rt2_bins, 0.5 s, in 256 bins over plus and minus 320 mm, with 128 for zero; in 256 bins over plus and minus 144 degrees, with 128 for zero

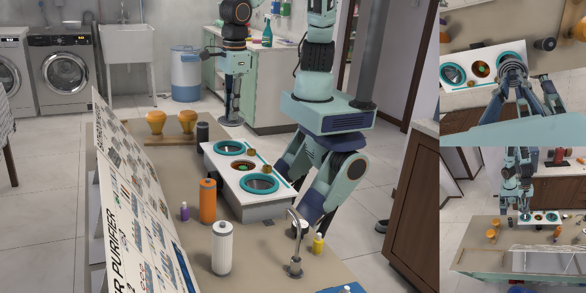R 388 141 1004, 0 -1 -100, 8 -100 1, 18. Base. Camera 753 1117 1361, -29 -86 -41, -95 31 2

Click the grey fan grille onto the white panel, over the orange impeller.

0 129 169 121 128 128 128 238 128 128 128
